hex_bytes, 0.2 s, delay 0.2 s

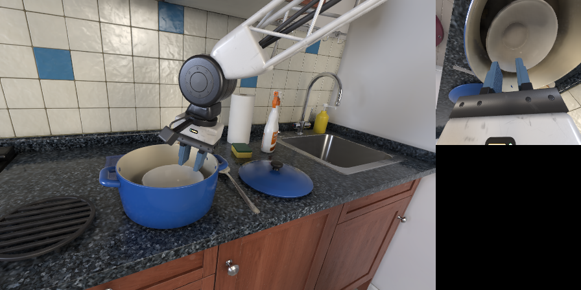R -45 210 442, -16 98 10, -94 -19 30, 28. Camera 338, 3 35 94, 100 -8 0

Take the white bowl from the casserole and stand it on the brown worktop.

7AE7E47F285084F64CB3B
